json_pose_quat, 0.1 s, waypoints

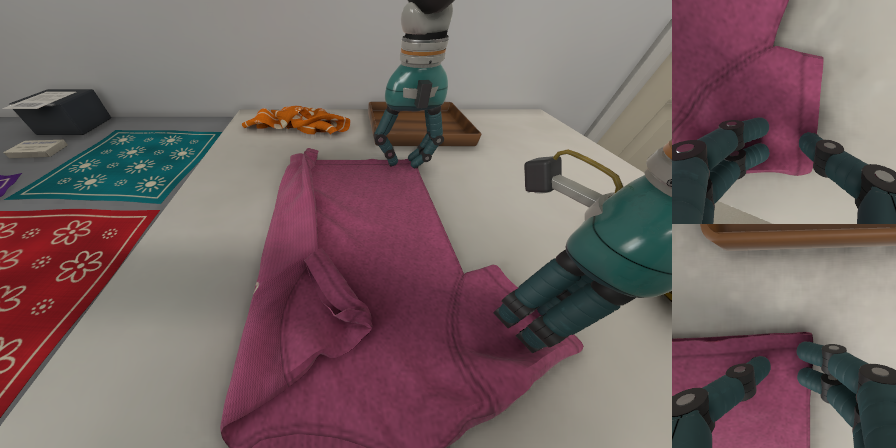R 586 -124 823, 0 -4 -100, 1 -100 4, 21, tips 0 -20 146, 12 18 146, -12 18 146. L 291 -194 824, 0 3 -100, 43 -90 -3, 23, tips 0 21 145, 12 -20 146, -12 -19 147. Base. Head 0 45. Camera 189 0 1048, 71 0 -71, 0 -100 0
{"right": {"position": [0.586, -0.124, 0.823], "rotation": [0.022, 1.000, 0.004, -0.002], "gripper": 0.021, "thumb": [0.000, -0.020, 0.146], "index": [0.012, 0.018, 0.146], "middle": [-0.012, 0.018, 0.146]}, "left": {"position": [0.291, -0.194, 0.824], "rotation": [0.014, -0.975, -0.220, -0.003], "gripper": 0.023, "thumb": [0.000, 0.021, 0.145], "index": [0.012, -0.020, 0.146], "middle": [-0.012, -0.019, 0.147]}, "base": [0.000, 0.000, 0.000], "head": [0.002, 0.787]}

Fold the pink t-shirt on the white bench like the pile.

{"right": {"position": [0.584, -0.124, 0.815], "rotation": [0.016, 1.000, 0.003, 0.003], "thumb": [0.000, -0.020, 0.145], "index": [0.012, 0.019, 0.147], "middle": [-0.012, 0.019, 0.146]}, "left": {"position": [0.290, -0.194, 0.816], "rotation": [0.008, -0.975, -0.220, 0.001], "index": [0.012, -0.021, 0.147], "middle": [-0.012, -0.020, 0.147]}, "head": [0.002, 0.785]}
